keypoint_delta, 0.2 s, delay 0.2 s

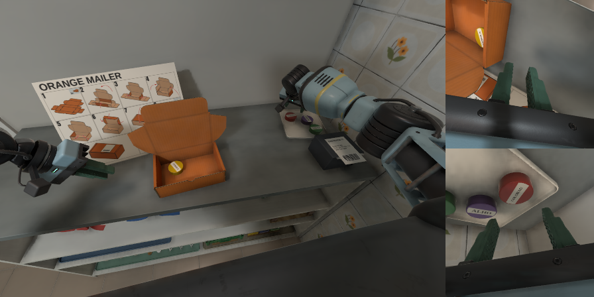R 319 434 635, 36 82 45, -78 0 63, 61. L -324 392 260, 47 84 27, -81 53 -24, 20. Base. Head -12 48. Camera 507, 0 75 67, 100 0 0

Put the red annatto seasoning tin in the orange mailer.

R499528504 L500500500 B500500500
